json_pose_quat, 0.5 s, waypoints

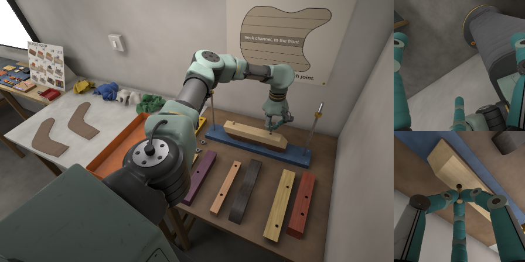R 33 -772 134, -1 0 -100, 91 41 0, 4, tips 0 -10 146, 9 5 146, -9 5 146. L 341 176 532, 0 0 -100, 0 -100 0, 142, tips 0 82 147, 71 -41 147, -71 -41 147. Base. Camera -165 -105 787, 49 -52 -70, -80 -59 -11
{"right": {"position": [0.033, -0.772, 0.134], "rotation": [0.002, -0.545, -0.838, 0.001], "gripper": 0.004, "thumb": [0.000, -0.010, 0.146], "index": [0.009, 0.005, 0.146], "middle": [-0.009, 0.005, 0.146]}, "left": {"position": [0.341, 0.176, 0.532], "rotation": [0.000, -1.000, 0.000, 0.001], "gripper": 0.142, "thumb": [0.000, 0.082, 0.147], "index": [0.071, -0.041, 0.147], "middle": [-0.071, -0.041, 0.147]}, "base": [0.000, 0.000, 0.000]}

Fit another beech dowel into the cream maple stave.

{"right": {"position": [0.032, -0.773, 0.120], "rotation": [0.002, -0.545, -0.839, 0.002], "gripper": 0.000, "thumb": [0.000, 0.001, 0.140], "index": [-0.006, -0.003, 0.136], "middle": [0.006, -0.003, 0.136]}, "left": {"position": [0.340, 0.177, 0.532]}, "base": [0.000, 0.000, 0.001]}
